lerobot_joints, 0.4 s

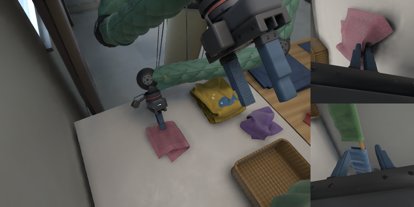R joints 41 13 -31 109 27 -75 -77, 875 23 517, 73 47 -50, 43 25 87, 56. L joints 39 9 -83 85 -4 -97 16, 698 -109 36, 61 37 -70, -60 -36 -71, 7. Torso joints 935. Base. Camera 1041 -117 716, -56 -4 -83, -10 99 2
{"right_j1.pos": 40.7, "right_j2.pos": 12.7, "right_j3.pos": -30.7, "right_j4.pos": 109.1, "right_j5.pos": 27.0, "right_j6.pos": -74.8, "right_j7.pos": -77.2, "right_grip.pos": 51, "left_j1.pos": 39.4, "left_j2.pos": 8.7, "left_j3.pos": -83.0, "left_j4.pos": 84.8, "left_j5.pos": -3.8, "left_j6.pos": -97.1, "left_j7.pos": 16.2, "left_grip.pos": 7, "t1.pos": 934.9, "forward.pos": 0.0, "left.pos": 0.0, "turn_left.pos": 0.0}

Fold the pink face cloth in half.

{"right_j1.pos": 40.7, "right_j2.pos": 12.6, "right_j3.pos": -30.7, "right_j4.pos": 109.0, "right_j5.pos": 27.0, "right_j6.pos": -74.8, "right_j7.pos": -77.3, "right_grip.pos": 51, "left_j1.pos": 39.3, "left_j2.pos": 7.6, "left_j3.pos": -86.1, "left_j4.pos": 83.8, "left_j5.pos": -7.3, "left_j6.pos": -99.0, "left_j7.pos": 18.6, "left_grip.pos": 7, "t1.pos": 934.9, "forward.pos": 0.0, "left.pos": 0.0, "turn_left.pos": 0.0}
